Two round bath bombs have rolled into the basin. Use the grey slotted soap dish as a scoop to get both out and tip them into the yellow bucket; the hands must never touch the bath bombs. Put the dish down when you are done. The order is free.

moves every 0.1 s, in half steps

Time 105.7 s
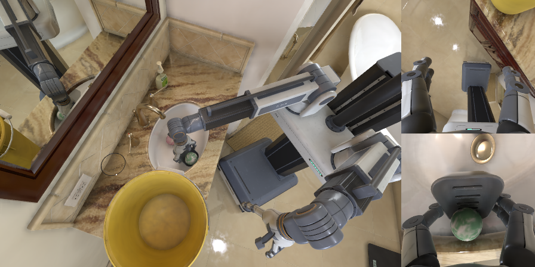C565 R500722323515598492562497579076t500453645i512544646m488547647e515659337 L557660244488599495457500590126t500575645i512426647m488426647e585608257

R487438499497498501500
R483416497494496501500
R481396493493496500500
R481384488493496500500
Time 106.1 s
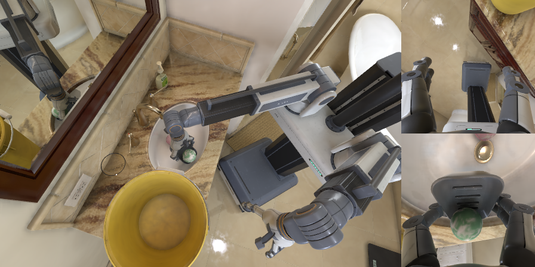C565 R497707322515598489560500580076t500453645i512544646m488547647e512647337 L557660244488599495457500590126t500575645i512426647m488426647e585608257

R484380483493496500500
R488380481493496500500
R492380479493496500500
R494380475492496502500
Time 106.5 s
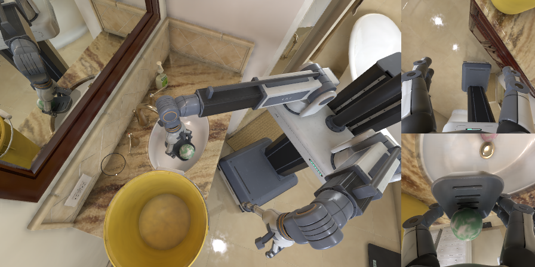C565 R494684319515598485558504581076t500453645i512544646m488547647e509628336 L557660243488599495457500590126t500575645i512426647m488426647e585608257

R496382472491496504500
R498382468491496504500
R500384462491498504500
R500386458491498504500
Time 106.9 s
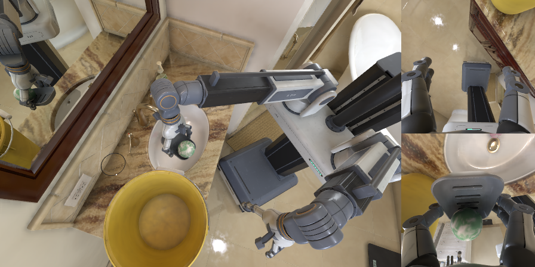C565 R493661312513597480556510582076t500453645i512544646m488547647e508609333 L557660244488599495457500590126t500575645i512426647m488426647e585608257

R500390451488498504500
R500392446487498506500
R499400433486498510500
R496410422485500512500
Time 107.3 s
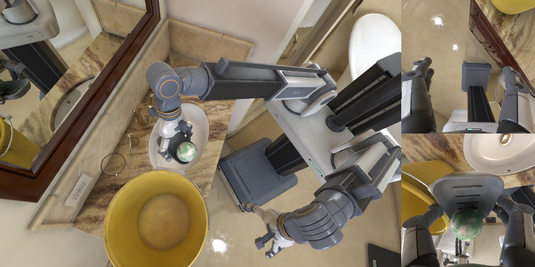C565 R493641301508596472554519582076t500453645i512544646m488547647e509592327 L557660244488599495457500590126t500575645i512426647m488426647e585608257

R495428410485502512500
R494442400484502514500
R492464391485502517500
R490482388486504519500
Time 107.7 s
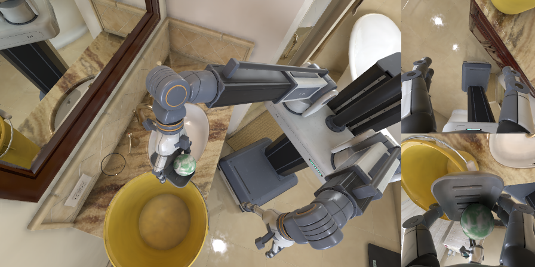C565 R491629281499593463552532579076t500453645i512544646m488548647e511583314 L557660243488599495457500590126t500575645i512426647m488426647e585608257

R490506388487506520500
R489526392487504520500
R489550404492502521500
R488572417497502520500
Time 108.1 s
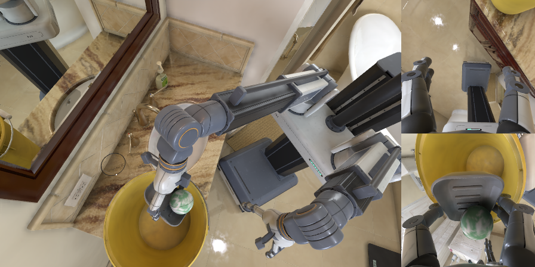C565 R488634259486589456549545575076t500453645i512544646m488548647e516589299 L557660243488599495457500590126t500575645i512426647m488426647e585608257

R488590439507500516500
R489602465515498514500
R487602487523496516500
R486594500530494521500
